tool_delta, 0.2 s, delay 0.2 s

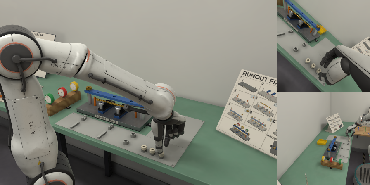R 89 610 837, 0 100 0, 35 0 94, 29, tips 21 41 177, 34 91 178, 9 91 178, -14 57 94, -30 56 84. Base. Camera 651, 0 42 91, 100 0 0

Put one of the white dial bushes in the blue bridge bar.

R500500526500500500499t500500500i500500500m500500500r500500501l500500500 B500500500
